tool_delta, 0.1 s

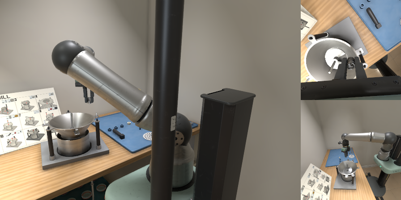R -298 305 972, 0 100 1, 100 0 7, 17. Base. Camera 567, 1 29 96, 100 -2 0

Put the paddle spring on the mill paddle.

R472462490499499501483 B500500500
